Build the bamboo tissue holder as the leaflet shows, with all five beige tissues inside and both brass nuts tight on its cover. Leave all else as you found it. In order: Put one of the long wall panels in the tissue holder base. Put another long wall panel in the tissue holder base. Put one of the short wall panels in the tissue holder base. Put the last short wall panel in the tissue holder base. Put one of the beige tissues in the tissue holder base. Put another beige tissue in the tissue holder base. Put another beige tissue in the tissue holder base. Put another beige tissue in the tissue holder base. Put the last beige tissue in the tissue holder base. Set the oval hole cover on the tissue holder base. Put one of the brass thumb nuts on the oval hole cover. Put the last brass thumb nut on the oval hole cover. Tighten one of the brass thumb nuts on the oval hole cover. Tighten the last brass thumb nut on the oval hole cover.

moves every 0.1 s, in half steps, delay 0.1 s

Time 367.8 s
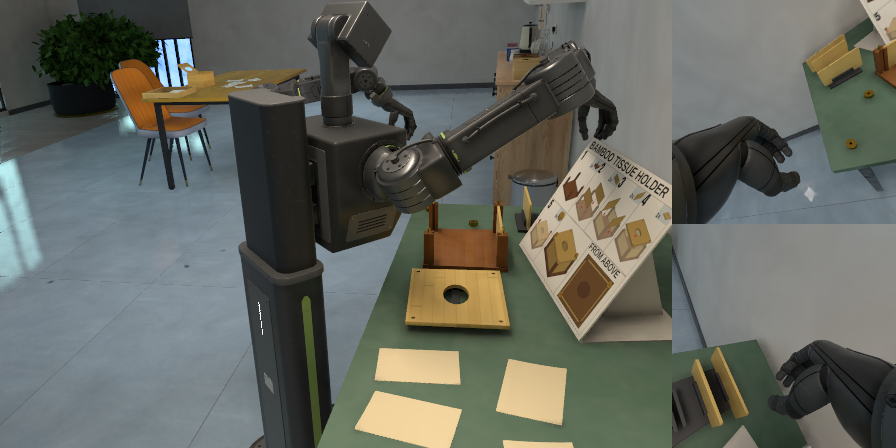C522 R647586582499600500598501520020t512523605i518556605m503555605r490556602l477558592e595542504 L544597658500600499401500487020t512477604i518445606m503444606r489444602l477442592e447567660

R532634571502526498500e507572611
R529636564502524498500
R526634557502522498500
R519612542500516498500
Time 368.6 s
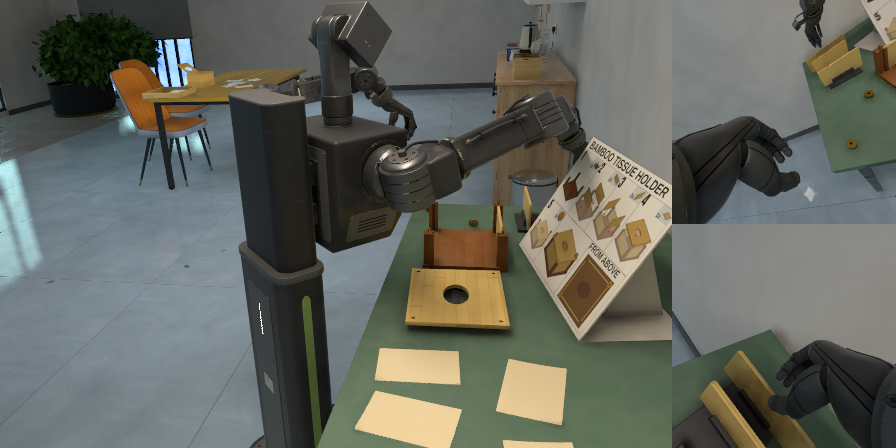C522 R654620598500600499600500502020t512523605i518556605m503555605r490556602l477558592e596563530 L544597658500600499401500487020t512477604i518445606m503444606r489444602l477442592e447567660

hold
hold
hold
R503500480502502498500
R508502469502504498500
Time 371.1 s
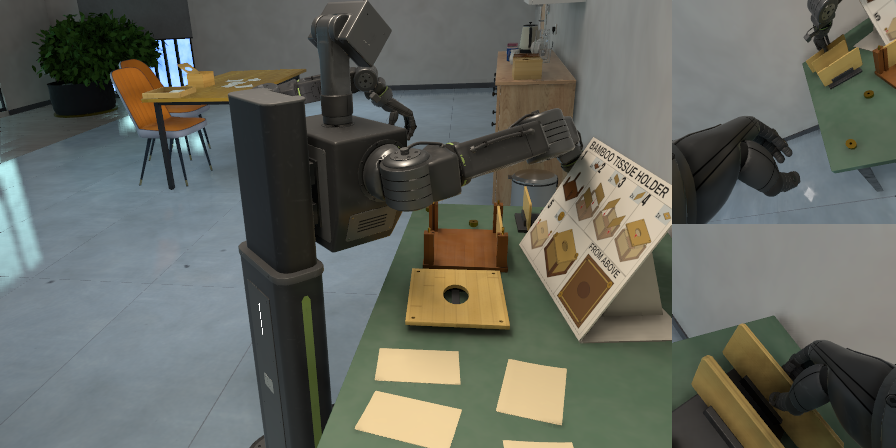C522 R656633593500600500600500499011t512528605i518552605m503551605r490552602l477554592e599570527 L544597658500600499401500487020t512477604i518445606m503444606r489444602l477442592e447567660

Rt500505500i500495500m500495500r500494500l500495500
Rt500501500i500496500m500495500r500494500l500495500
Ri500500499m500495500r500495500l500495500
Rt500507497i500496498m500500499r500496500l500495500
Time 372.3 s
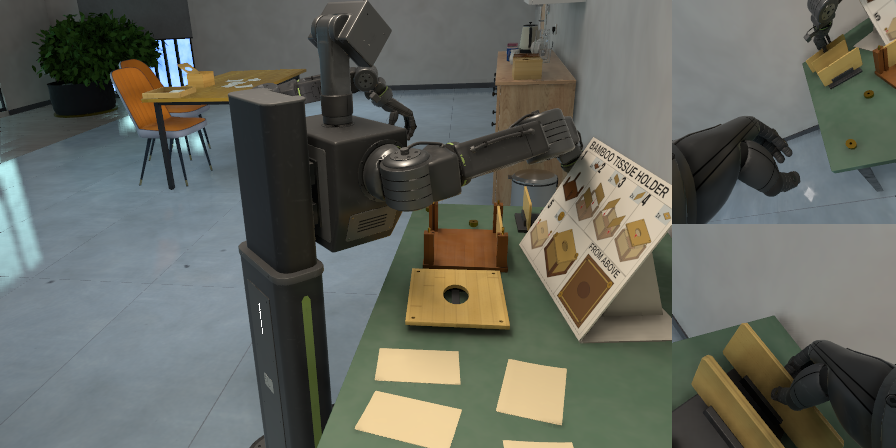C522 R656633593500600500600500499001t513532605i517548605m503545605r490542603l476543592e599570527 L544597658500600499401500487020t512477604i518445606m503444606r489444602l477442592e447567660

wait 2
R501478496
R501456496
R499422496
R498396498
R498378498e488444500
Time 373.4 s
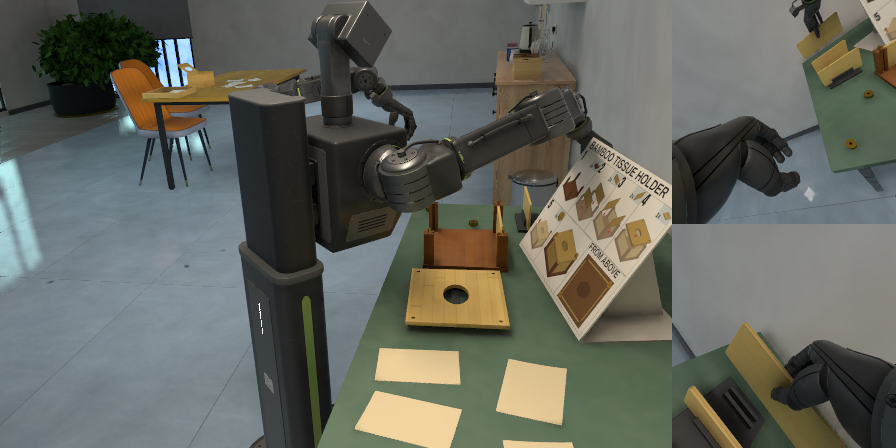C522 R656610593500600500600500499002t513533605i517548605m503545604r490541602l476543592e597559525 L544597658500600499401500487020t512477604i518445606m503444606r489444602l477442592e447567660

R499468496
hold
hold
hold
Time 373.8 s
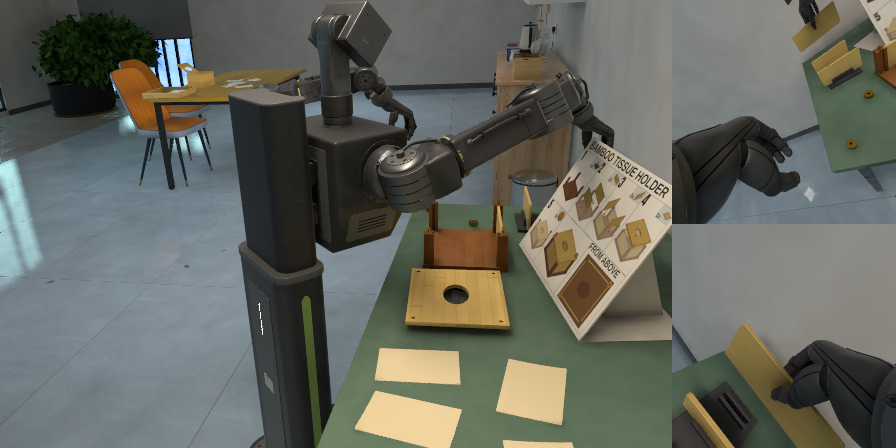C522 R656603593500600500600500499002t513532605i517548605m504545605r489542602l476543592e596557525 L544597658500600499401500487020t512477604i518445606m503444606r489444602l477442592e447567660

hold
B500501500
B496508500
B490522501
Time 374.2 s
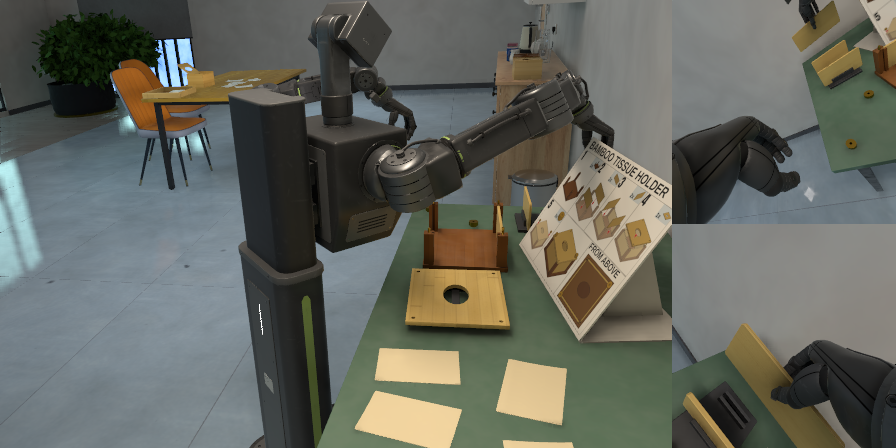C522 R656602593500600500600500499002t513532605i517548605m504545605r489542602l476543592e596557525 L544597658500600499401500487020t512477604i518445606m503444606r489444602l477442592e447567660

B485536502
B481545503
B479548503
B480546502
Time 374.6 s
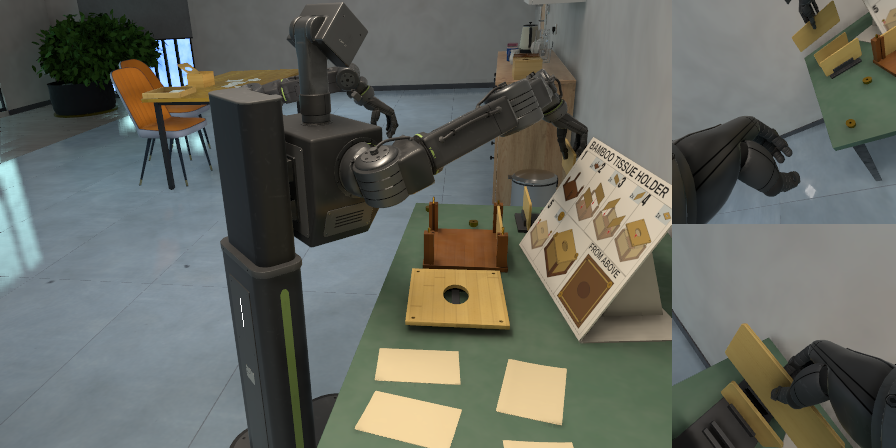C522 R641602605500600500600500500002t513532605i517548605m504545605r489542602l476543592e584556534 L529597669501600499401500486020t512477604i518445606m503444606r489444602l477442592e434568668

B484537501
B489524501
hold
hold
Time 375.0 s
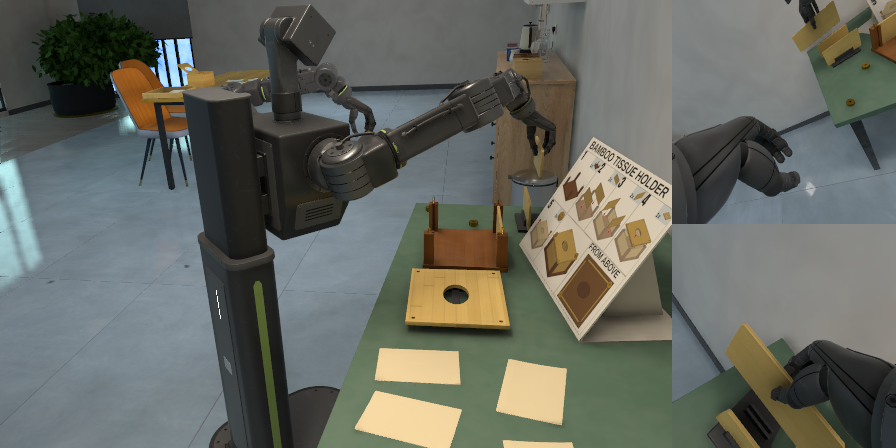C522 R628602615500600500600500500002t513532605i517548605m504545605r489542602l476543592e570557545 L516597678501600499401500486020t512477604i518445606m503444606r489444602l477442592e420567678

hold
hold
hold
hold
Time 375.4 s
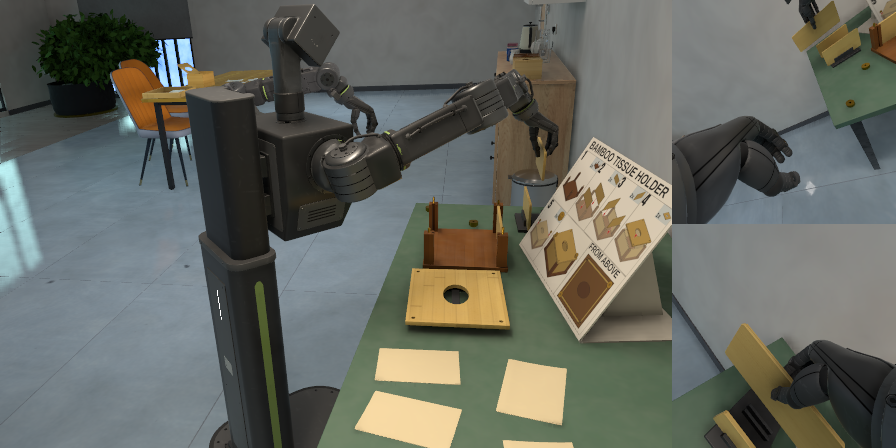C522 R629602614500600500600500500002t513532605i517548605m504545605r489542602l476543592e570557545 L517597677500600499401500486020t512477604i518445606m503444606r489444602l477442592e420567678

hold
hold
R501500496
hold
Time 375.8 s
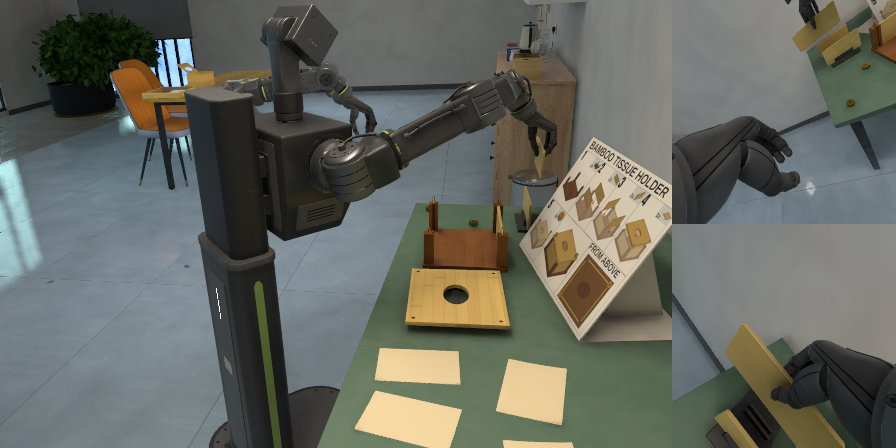C522 R629603614500600500600500500002t513532605i517548605m504545605r489542602l476543592e570557545 L517597677500600499401500486020t512477604i518445606m503444606r489444602l477442592e420567678

hold
R494492489500492500500
R487488479500482500500
R479478468500470500500
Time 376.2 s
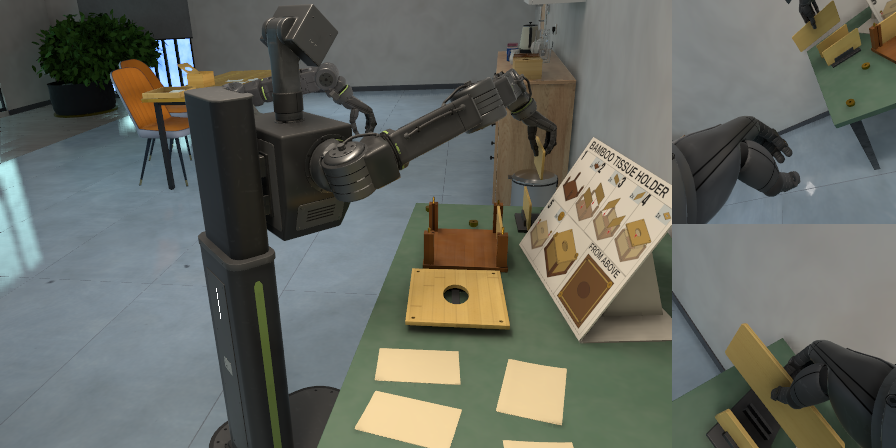C522 R629602614500600500600500502002t513532605i517548605m504545605r489542602l476543592e570557545 L516597678500600499401500486020t512477604i518445606m503444606r489444602l477442592e420567678

R473472459500460498500
R468466452500452498500
R466466449500448500500
R464464449500448500500
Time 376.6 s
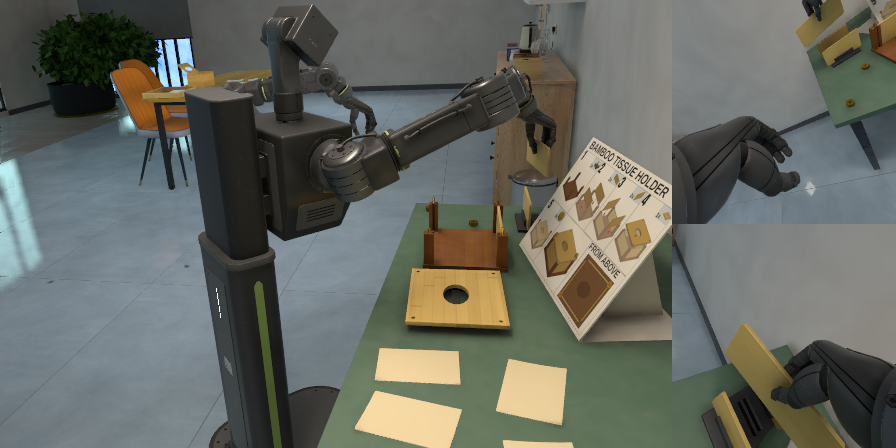C522 R625598608501600500597499523002t513532605i517548605m504545605r489542602l476543592e573553533 L516597677500600499401500486020t512477604i518445606m503444606r489444602l477442592e420567678

R464464449500448500500e502490409
R464462449500446500500e499492413
R465464447500446500500
R465462447500446500500
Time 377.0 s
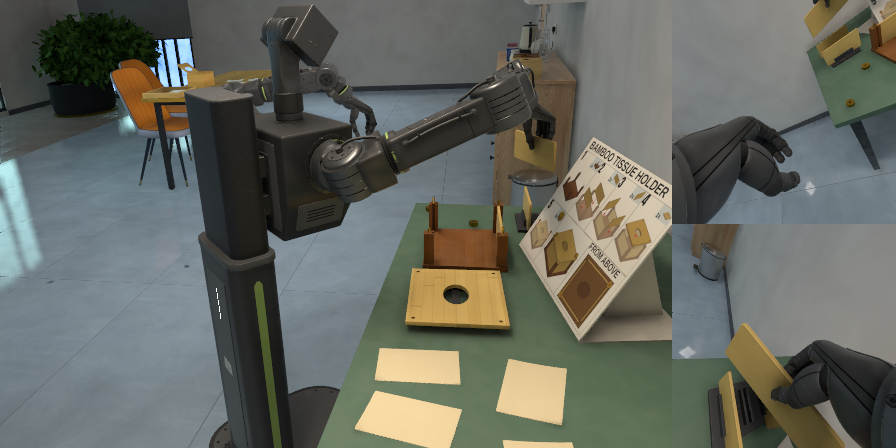C522 R620593600502600500587499549002t513532605i517548605m504545605r489542602l476543592e574551518 L517597677500600499401500486020t512477604i518445606m503444606r489444602l477442592e420567678

R467464447500446500500
R466464449500446500500
R464466451500446500500
R464468451500446500500
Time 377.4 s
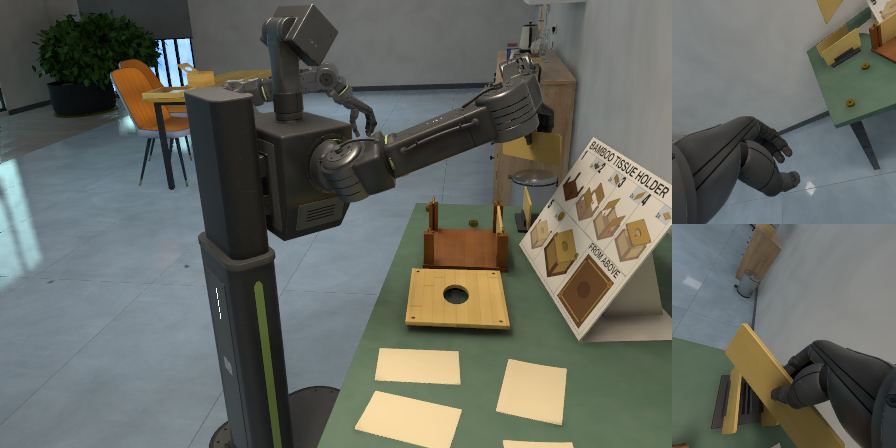C522 R615588592502600500570498572002t513532605i517548605m504545605r489542602l476543592e573552506 L517597677500600499401500486020t512477604i518445606m503444606r489444602l477442592e420567678

R464470453500446500500
R461472455500446500500
R461476457498448500500e491512460
R461480458498448498500e490510464
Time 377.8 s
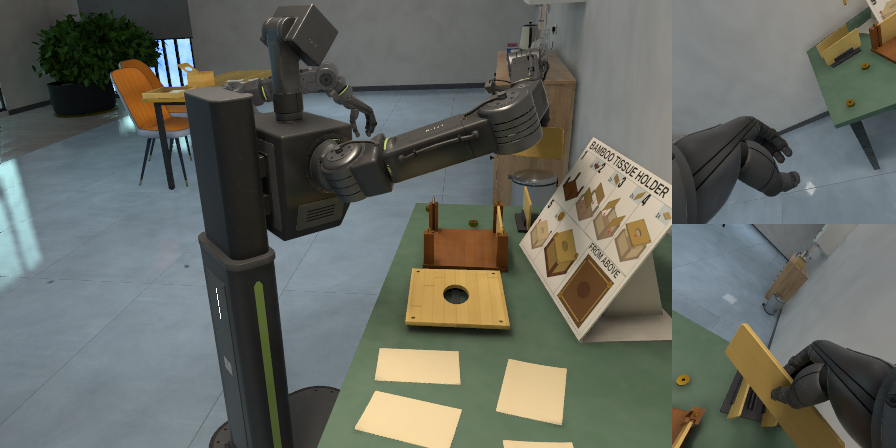C522 R609583585503600501546498589002t513532605i517548605m504545605r489542602l476543592e572555497 L517597677500600499401500486020t512477604i518445606m503444606r489444602l477442592e420567678

R458482462500446500500
R458486464500446500500
R455490466500446500500
R455494470500446500500
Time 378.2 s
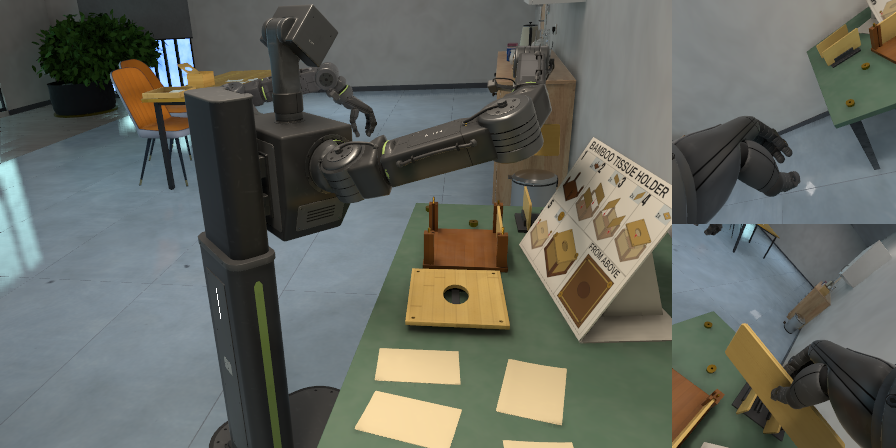C522 R603581580503600501520498598002t513532605i517548605m504545605r489542602l476543592e571557491 L517597677500600499401500486020t512477604i518445606m503444606r489444602l477442592e420567678

R454496472500446500500
R452500473500446500500
R452502475498446500500
R449508477498446500500
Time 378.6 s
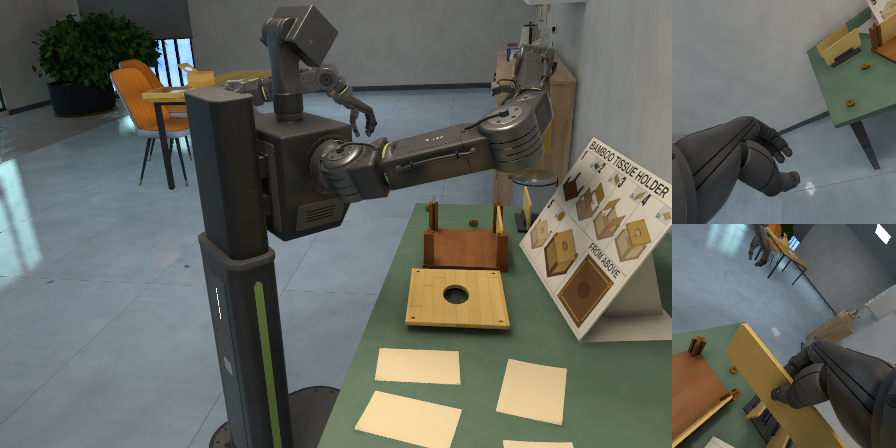C522 R596581575504600502492498600002t513532605i517548605m504545605r489542602l476543592e570560487 L517597677500600499401500486020t512477604i518445606m503444606r489444602l477442592e420567678

R449510481498446500500e499506494
R446514482500446500500e497498493
R446518484500446500500e497496495
R444522486500446500500t499513495i500493498m500497498e500500500
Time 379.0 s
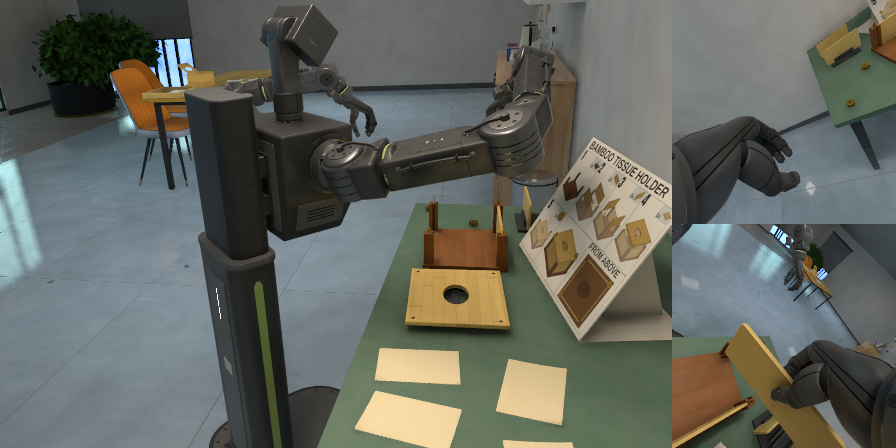C522 R588583572504600502464499593002t513532605i517548605m504545605r489542602l476543592e570561486 L517597677500600499401500486020t512477604i518445606m503444606r489444602l477442592e420567678

R443524488500446500500e500498502
R441528492500446500500e501496504
R440530493500448500500e503498507
R440534495498448500500
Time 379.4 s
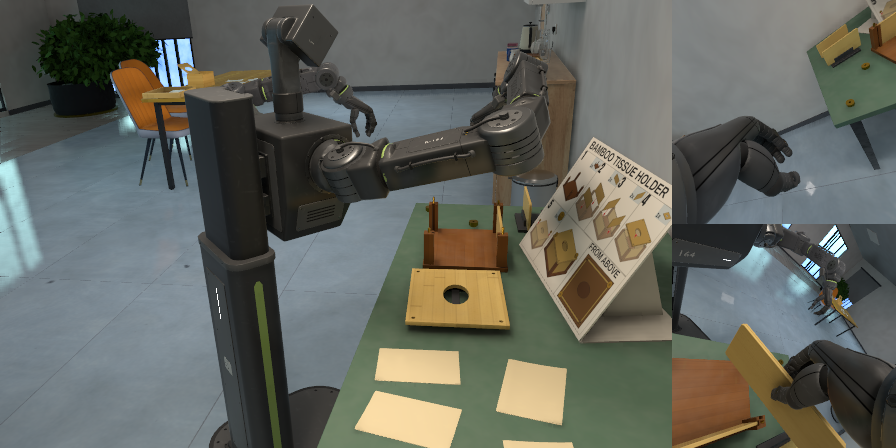C522 R580587571504600504439499579002t513533605i518548606m504545605r489542602l476543592e569561485 L517597677500600499401500486020t512477604i518445606m503444606r489444602l477442592e420567678

R440534495498448500500e506500513
R440534495498446500500e505494515
R440534495500446500500e505492517
R440534495500448500500e505488519
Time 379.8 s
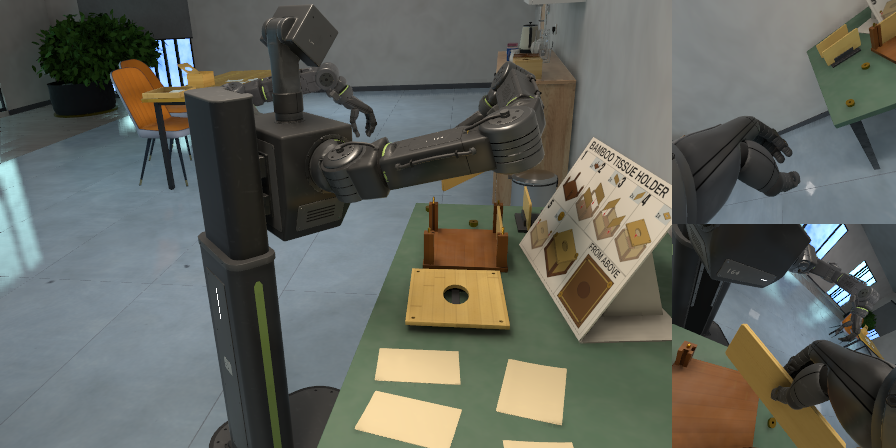C522 R571592570504600504419501559002t513533605i518548606m504545605r489542602l476543592e570561487 L517597677500600499401500486020t512477604i518445606m503444606r489444602l477442592e420567678

R440536495500448500500e504484521
R440534495500448500500e504480523
R440534495500446500500e505480527
R440534495498446500500e507482532
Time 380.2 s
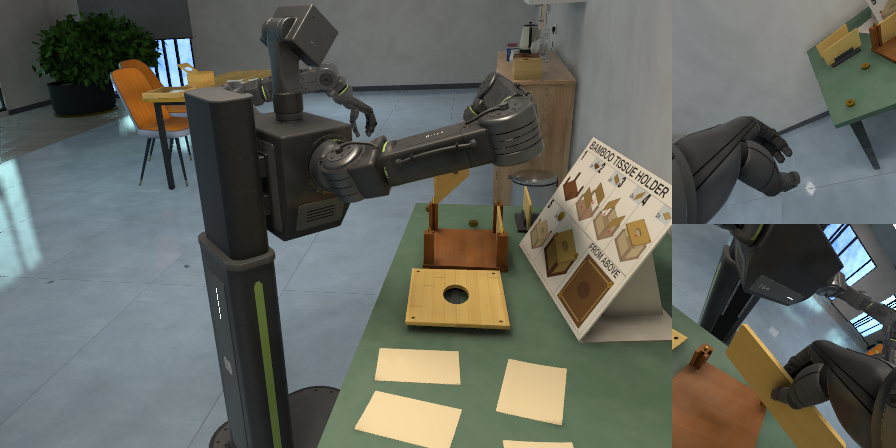C522 R560598570503600505405501530002t513533605i518548606m504545605r489542602l476543592e571558491 L517597677500600499401500486020t512477604i518445606m503444606r489444602l477442592e420567678

R442536494498448498500e506482534
R452542496500456498500e509494530
R462548495500466500500e510504524
R476550496m500498499e509510518
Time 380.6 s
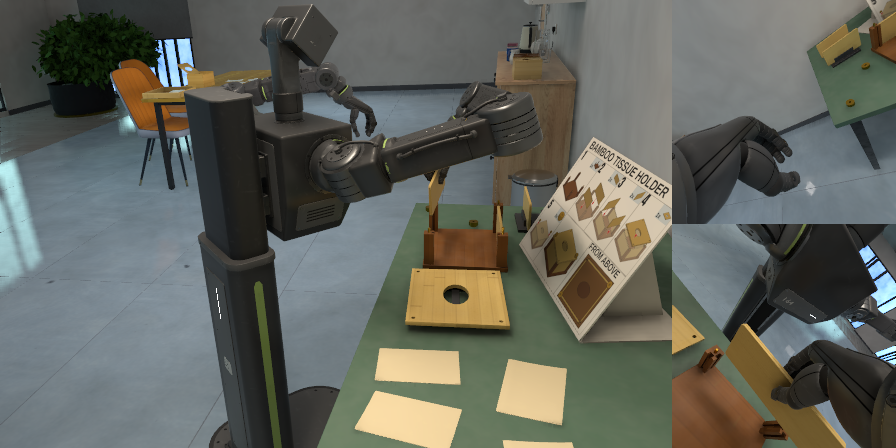C522 R553604569502600505400502507002t513533605i518548606m504545605r489542602l476543592e572556495 L516597677500600499401500486020t512477604i518445606m503444606r489444602l477442592e420567678

R486542498500490500500e508514512
R492528497e505512505
R496514497e504508503
Re502504502
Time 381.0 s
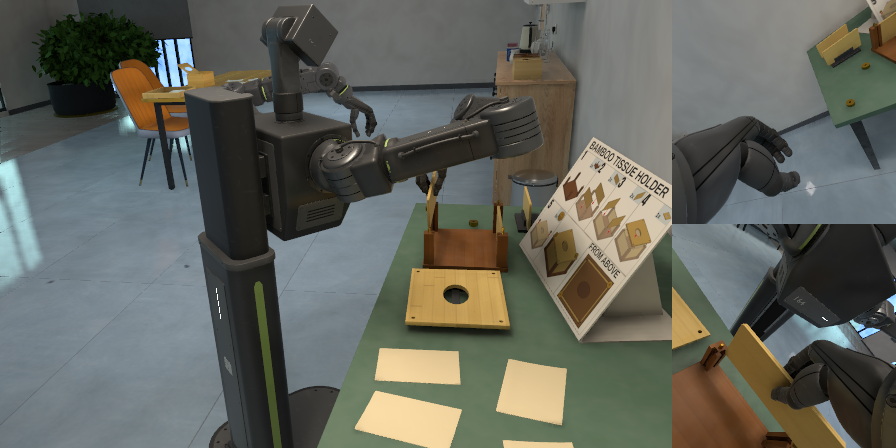C522 R551610569502600505400502501002t513533605i518548606m504546605r489542602l476543592e573558497 L517597677500600499401500486020t512477604i518445606m503444606r489444602l477442592e420567678

hold
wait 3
R498500498498498502500
R498504500495494507500e503494519
R498506500493492507500
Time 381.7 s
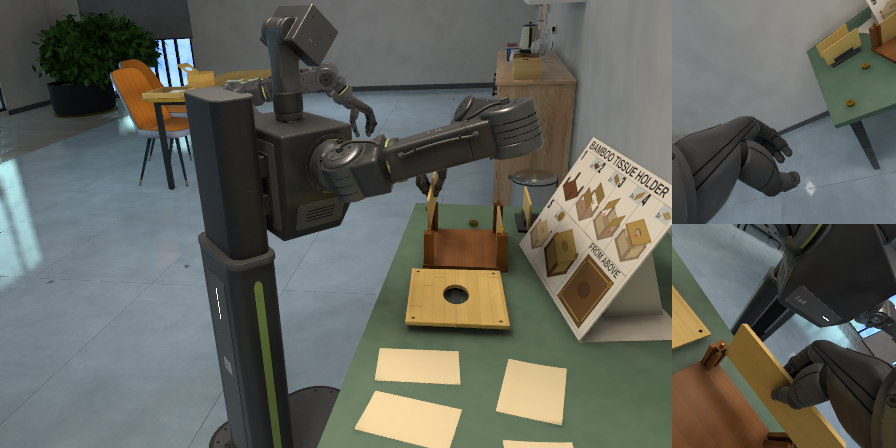C522 R551611569501600504400501500002t513533605i518548606m504546605r489542602l476543592e573558497 L516597677500600499401500486020t512477604i518445606m503444606r489444602l477442592e420567678

R498506500495492505500e500486520
R498506498
R498506498
R499510496500500500500
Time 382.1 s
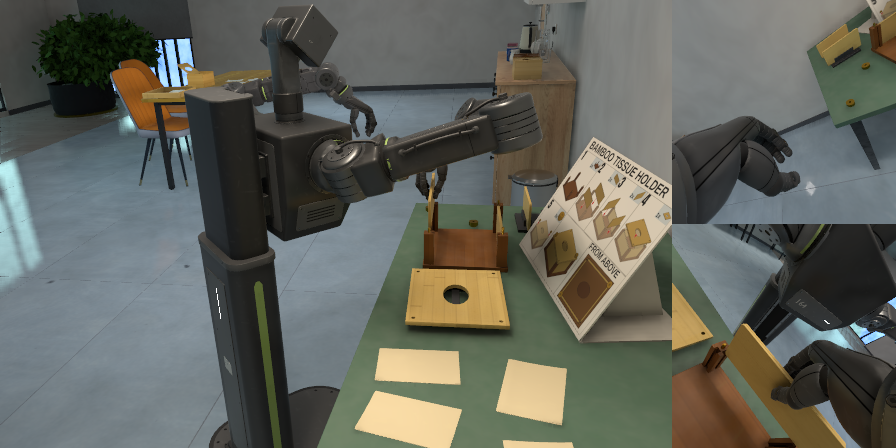C522 R551612569498600502400498496002t513533605i518548606m504546605r489542602l476543592e573557500 L517597677500600499401500486020t512477604i518445606m503444606r489444602l477442592e420567678

R499510496
R499512496
R499510496498500502500
R498510498496500501500
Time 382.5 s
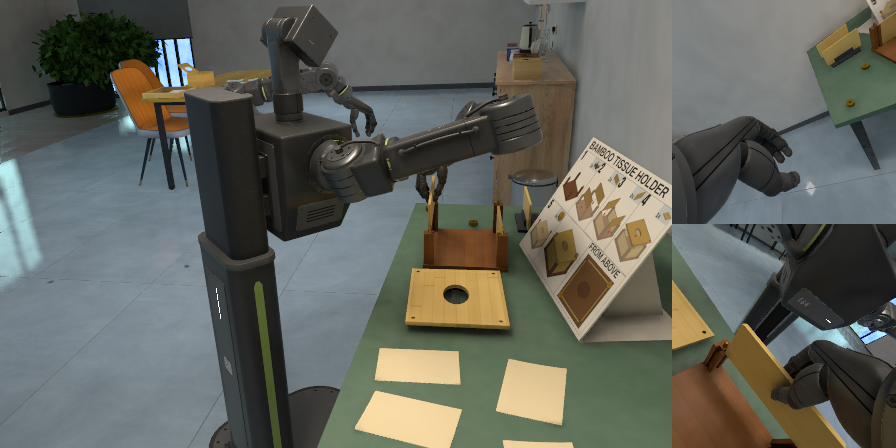C522 R550614569498600502400498497002t513533605i518548606m504546605r489542602l476543592e573557500 L517597677500600499401500486020t512477604i518445606m503444606r489444602l477442592e420567678

R500510500494500501500
R500510500
hold
hold
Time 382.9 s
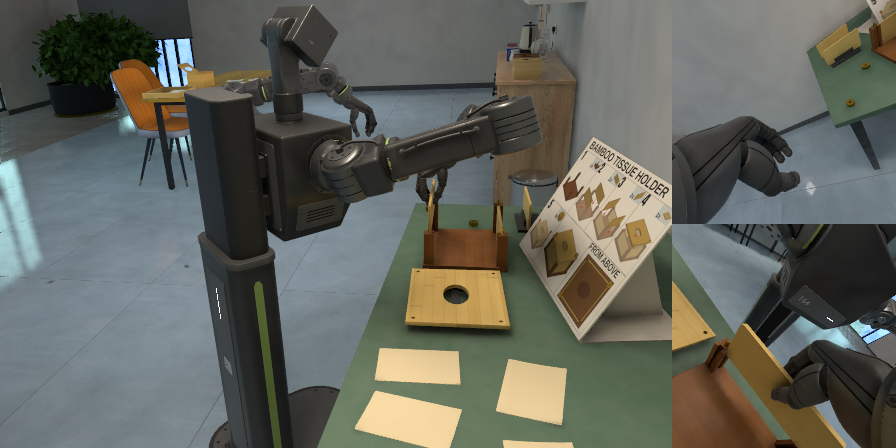C522 R551616569498600499400498497002t513533605i518548606m504546605r489542602l476543592e574558501 L517597677500600499401500486020t512477604i518445606m503444606r489444602l477442592e420567678

hold
hold
R498514500498500502500
R498532502494500501500e507504519
R498556502i500491497m500498499e510514524
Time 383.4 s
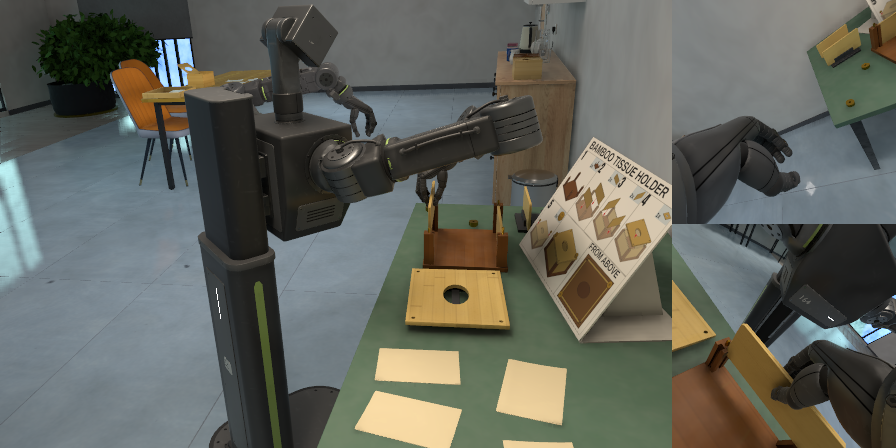C522 R550617569497600498400497497002t513533605i518548606m504546605r489542602l476543592e574558501 L516597677500600499401500486020t512477604i518445606m503444606r489444602l477442592e420567678

R500572502e512524526
R500574500e511528518
R498564498
R498546498
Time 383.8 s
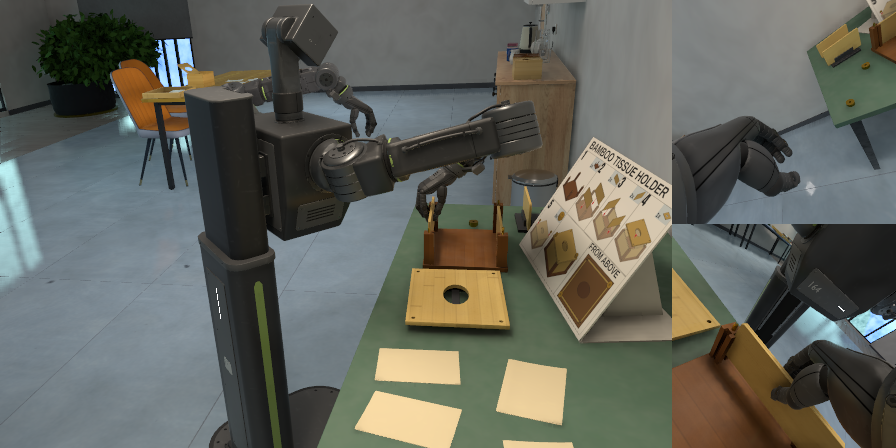C522 R550627570497600495400497497002t513533605i519548606m504546605r489542602l476543592e576561505 L517597677500600499401500486020t512477604i518445606m503444606r489444602l477442592e420567678

R498528498t499510497i499494498m500499500
R498514498t499503499i500498499r500499500
R498506498t500499500i500501500m500501500r500501500l500501500
Rt500499500i500501500r500502500l500502500
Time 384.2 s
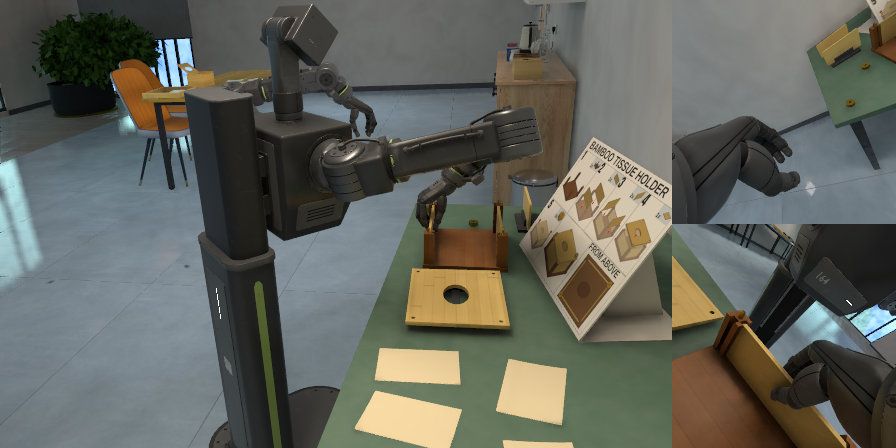C522 R550632569497600496400497497003t513532605i519549606m504546605r489542602l476543592e576564506 L516597677500600499401500486020t512477604i518445606m503444606r489444602l477442592e420567678

Rt500499500i500502500m500503500r500503500l500503500
Rt500498500i500503500m500503500r500503500l500503500
Rt500494499i500506499m500506500r500507500l500507500
Ri500504499r500509500l500509500
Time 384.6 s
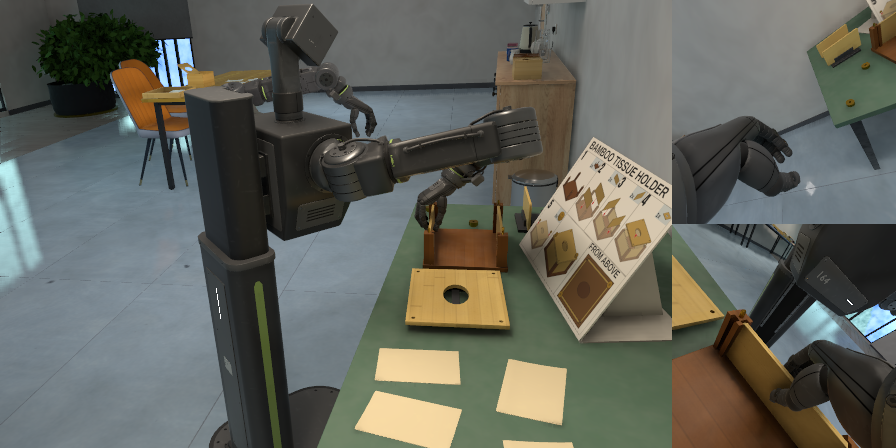C522 R550632569497600496400497497008t513530605i519551606m504549605r489545602l476546592e577564506 L517597677500600499401500486020t512477604i518445606m503444606r489444602l477442592e420567678

Rt500496499i499501499r500508500l501506500
Rt500499500i499499500l500505500
Rl500502500
hold
hold
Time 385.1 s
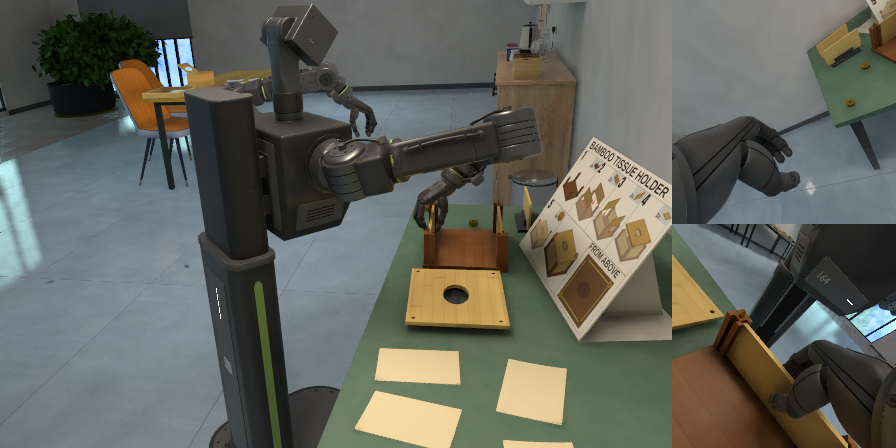C522 R550632569497600496400497497015t513525605i518553605m504553605r489554602l477555592e577564506 L517597677500600499401500486020t512477604i518445606m503444606r489444602l477442592e420567678

R500476498t500498500i500502500m500503500r500502500l500503500
R500452498
R508428501500506500500i500502500
R515420505500514500500e489468484
R525434510500528500500e487470479
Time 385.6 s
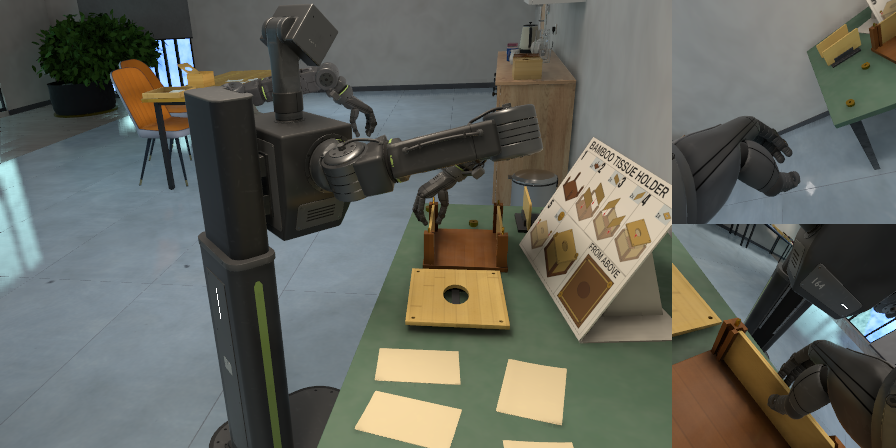C522 R551625570497600496400497498020t513523605i518555605m504556605r489556602l476558592e575561504 L516597677500600499401500486020t512477604i518445606m503444606r489444602l477442592e420567678

R528456511500540498500
R532474514498548498500
R536484515500552498500
R538490515500554500500
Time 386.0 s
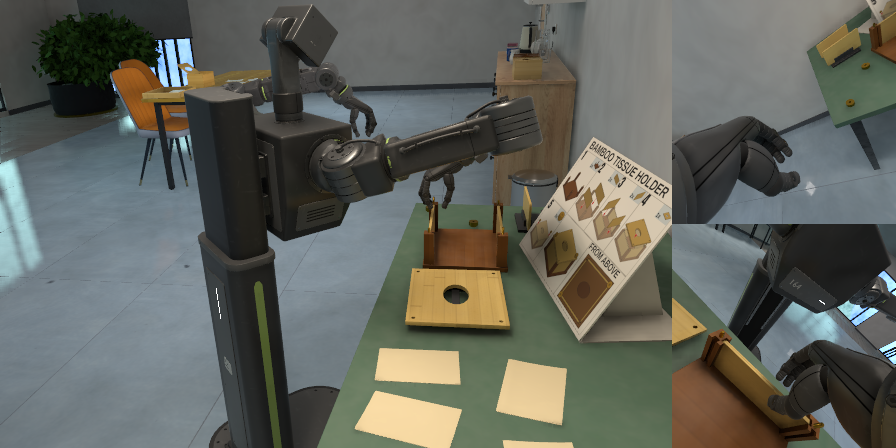C522 R556618572497600496402498519020t513523605i518555605m504556605r489556602l476558592e574558500 L516597677500600499401500486020t512477604i518445606m503444606r489444602l477442592e420567678

R540492517500554500500e494496479
R540494517500554498500
R540494517500554498500
R540494517500554498500e498512479
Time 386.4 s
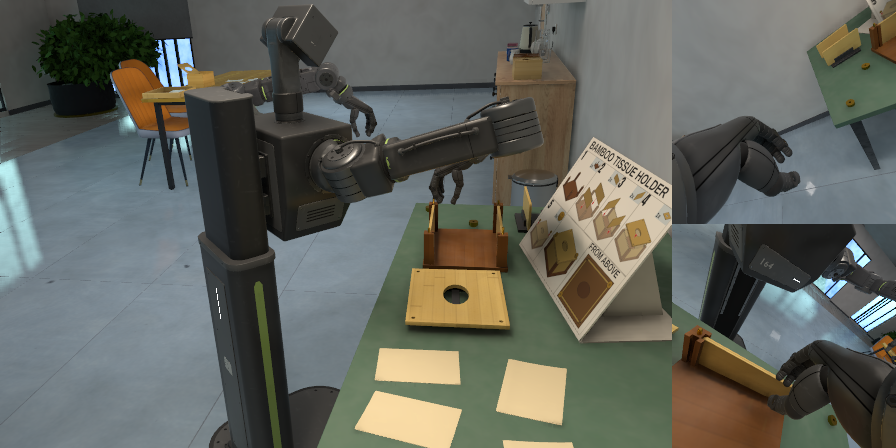C522 R561617574496600496410498543020t513523605i518555605m504556605r489556602l476558592e573558498 L517597677500600499401500486020t512477604i518445606m503444606r489444602l477442592e420567678

R542492518500554498500
R542492518500554498500
R540492515500554498500
R540492515500554498500e495502485
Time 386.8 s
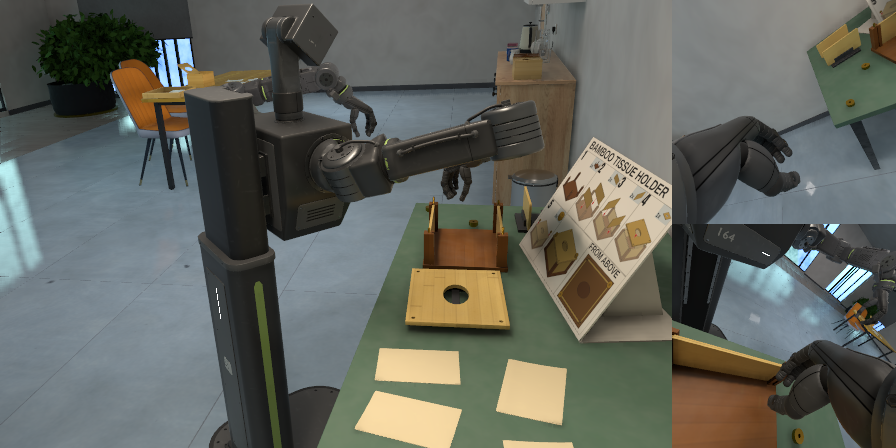C522 R567616578496600497426499567020t513523605i518555605m504556605r489556602l476558592e573559494 L517597677500600499401500486020t512477604i518445606m503444606r489444602l477442592e420567678

R540494517500552498500e496506487
R540494517500552498500e497502491
R540494517500554498500e495494493
R540492517500554498500e494484497
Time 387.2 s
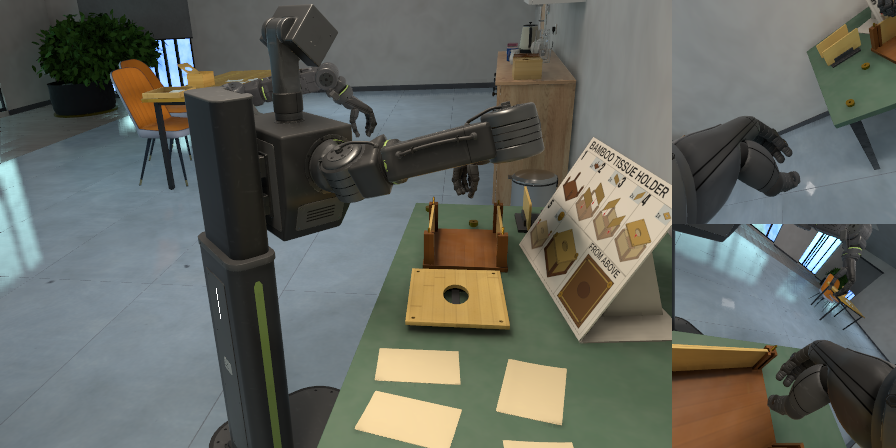C522 R574615580496600498448500585020t513523605i518555605m504556605r489556602l476558592e572559492 L516597677500600499401500486020t512477604i518445606m503444606r489444602l477442592e420567678

R540492517500554498500e494480501
R540492517500552498500e493476503
R540492517500554498500e495480505
R540492517500554498500e499488508
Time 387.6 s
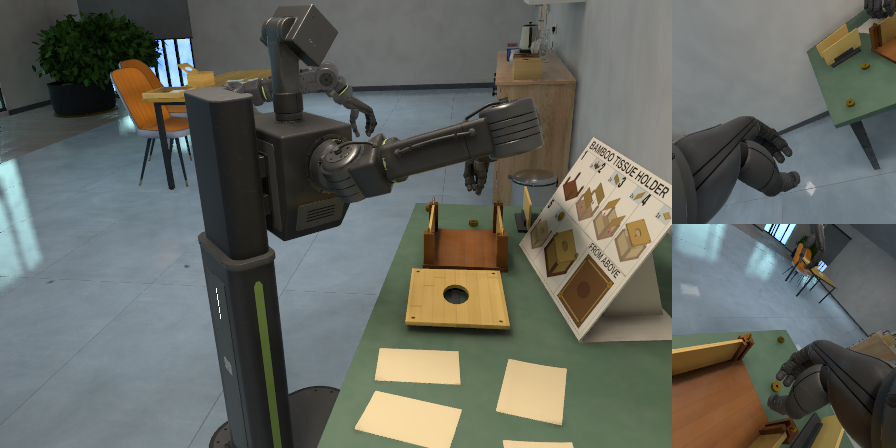C522 R580614584496600498475501597020t513523605i518555605m504556605r489556602l476558592e571557492 L517597677500600499401500486020t512477604i518445606m503444606r489444602l477442592e420567678

R540492517500554498500e500490510
R540492517500552498500e502492513
R540494517500552498500e502492513
R540494517500554498500e503494517
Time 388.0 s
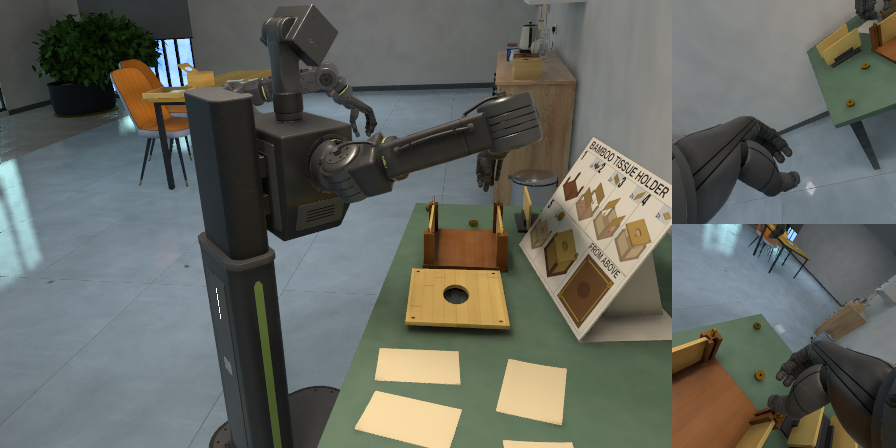C522 R587613586496600499503501600020t513523605i518555605m504556605r489556602l476558592e571555493 L517597677500600499401500486020t512477604i518445606m503444606r489444602l477442592e420567678

R540494517500554498500e505496519
R540494517500554498500e506498521
R540496517501554496500
R540498517501554496500
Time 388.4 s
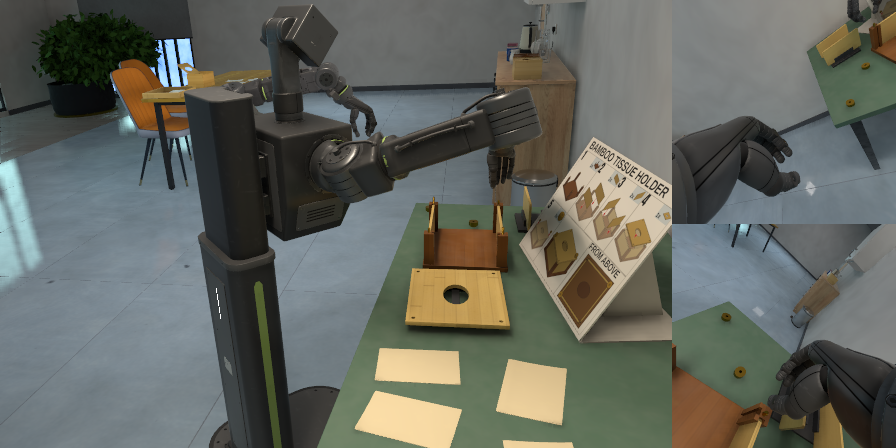C522 R593613589497600499532502595020t513523605i518555605m504556605r489556602l476558592e571554496 L517597677500600499401500486020t512477604i518445606m503444606r489444602l477442592e420567678

R539498519501554496500
R539500519500554498500e507494540
R540500517500554498500e509500542
R540502517500554498500
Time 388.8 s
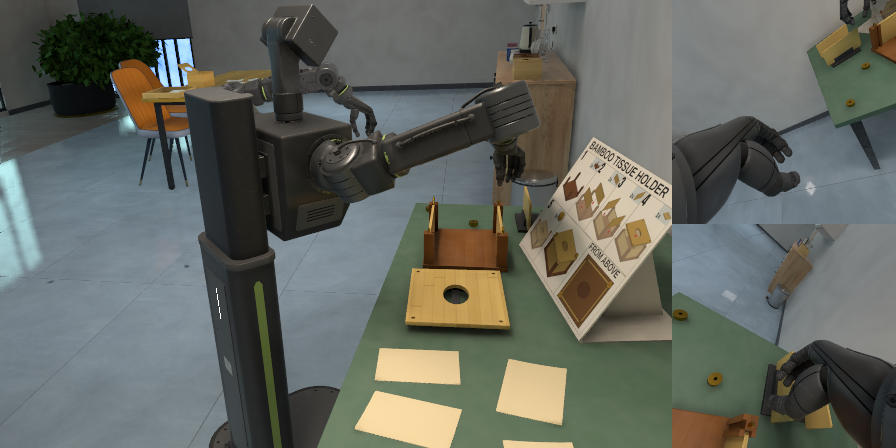C522 R599613593498600500558501582020t513523605i518555605m504556605r489556602l476558592e572552501 L516597677500600499401500486020t512477604i518445606m503444606r489444602l477442592e420567678

R540502517500554498500
R540504517500554498500
R540506517500554498500
R540506517498554498500
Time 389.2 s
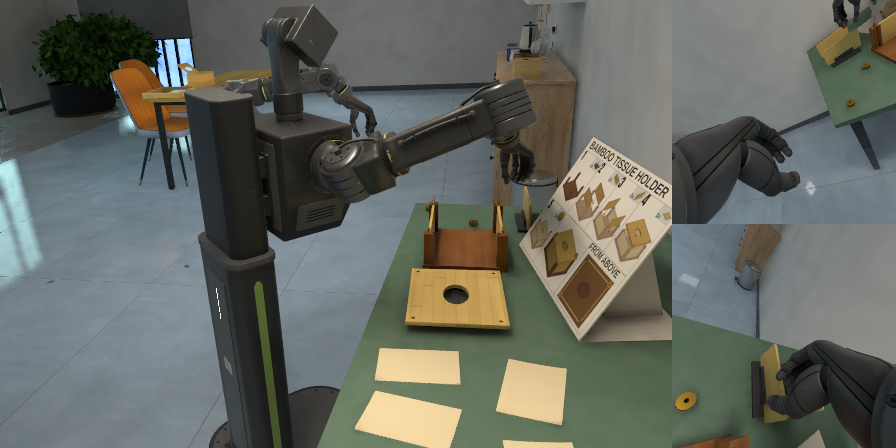C522 R606613596498600500579501562020t513523605i518555605m504556605r489556602l476558592e573551508 L517597677500600499401500486020t512477604i518445606m503444606r489444602l477442592e420567678

R540506517499554496500
R540506517499554496500e500496569
R538508517501554496500e500500571
R538510517500552498500e498504571
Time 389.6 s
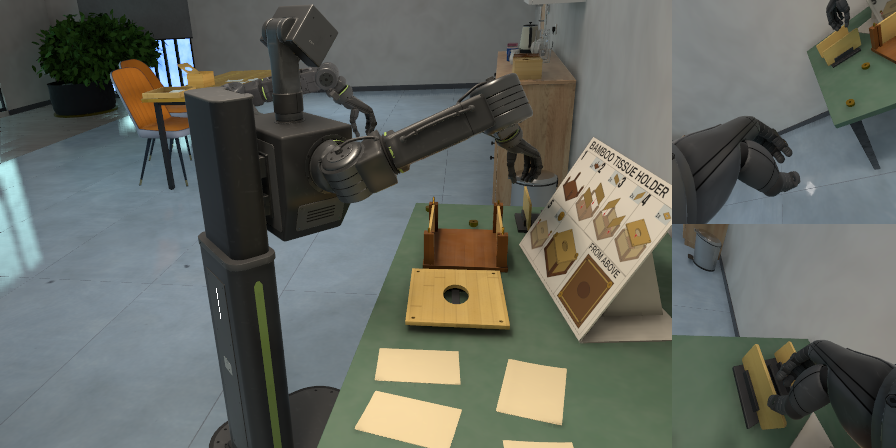C522 R612615599499600500593501536020t513523605i518555605m504556605r489556602l476558592e573551518 L517597677500600499401500486020t512477604i518445606m503444606r489444602l477442592e420567678

R534516516500548498500
R525526510500534498500
R513534504
R506528501
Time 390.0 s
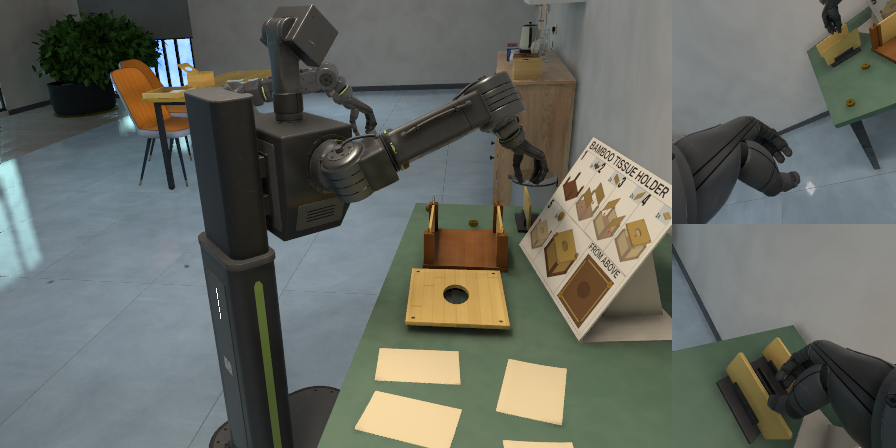C522 R618617602500600500599500511020t513523605i518555605m504556605r489556602l476558592e573552528 L516597677500600499401500486020t512477604i518445606m503444606r489444602l477442592e420567678

R502518498
R500506498500502500500
hold
R498500498
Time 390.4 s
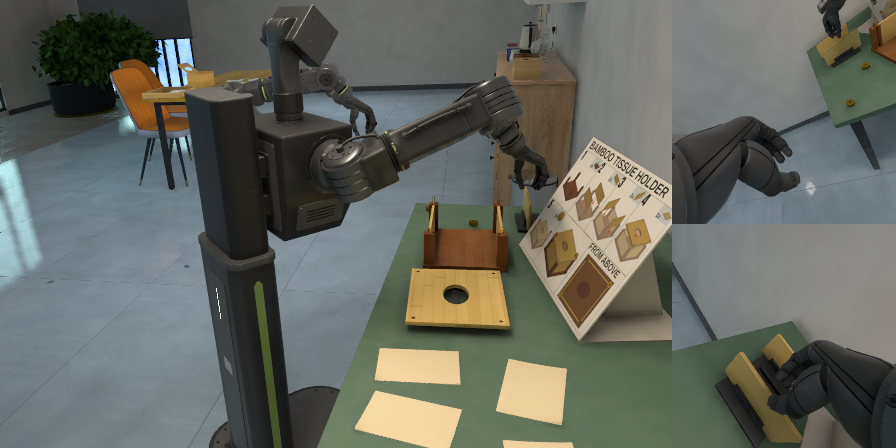C522 R619621602500600500600500508020t513523605i518555605m504556605r489556602l476558592e574554530 L516597677500600499401500486020t512477604i518445606m503444606r489444602l477442592e420567678

hold
hold
R501506496500506498500
R501518496500512498500
R501540494500514500500
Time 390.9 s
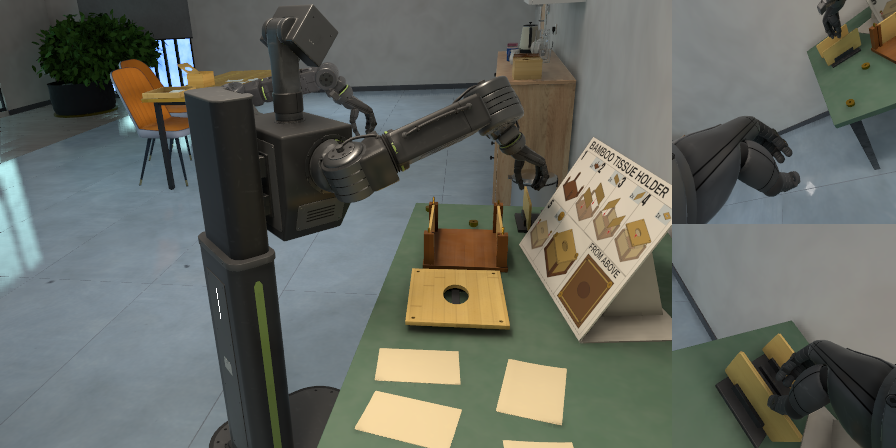C522 R619621602500600500600500506020t513523605i518555605m504556605r489556602l476558592e574555530 L516597677500600499401500486020t512477604i518445606m503444606r489444602l477442592e420567678

R501558496500512500500
R501562496500508500500
R500554498
R498536498
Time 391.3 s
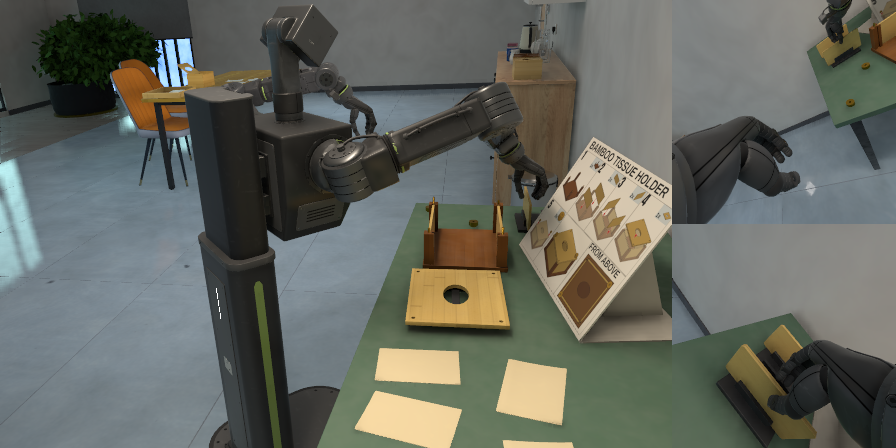C522 R619628602500600500600500500020t513523605i518555605m504556605r489556602l476558592e574558532 L516597677500600499401500486020t512477604i518445606m503444606r489444602l477442592e420567678

hold
hold
R499502496t500503500i500498500m500498500r500497500l500497500
Rt500506500i500495500m500495500r500494500l500495500
